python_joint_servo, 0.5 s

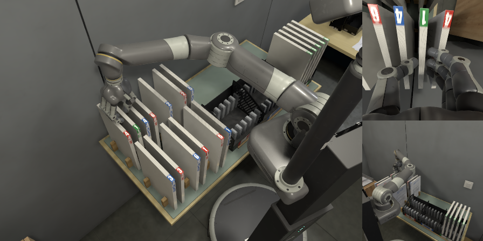R joints -17 83 96 68 -123 116 -61, 483 549 322, -2 6 -100, -30 95 7, 21, tips 0 -23 176, 30 21 178, 0 21 178, -30 21 178. Torso joints 977. Base. Camera -269 612 1261, 53 -23 -82, -42 -91 -2
arm.servo_j([-0.289, 1.455, 1.670, 1.187, -2.146, 2.018, -1.057])
arm.gripper.move(0.021)
arm.move_thumb(0.000, -0.023, 0.176)
arm.move_index(0.030, 0.021, 0.178)
arm.move_middle(0.000, 0.021, 0.178)
arm.move_ring(-0.030, 0.021, 0.178)
torso.move(0.977)
base.move(0.000, 0.000, 0.000)

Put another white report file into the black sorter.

arm.servo_j([-0.287, 1.464, 1.665, 1.192, -2.145, 2.004, -1.049])
arm.gripper.move(0.022)
arm.move_thumb(0.000, -0.024, 0.176)
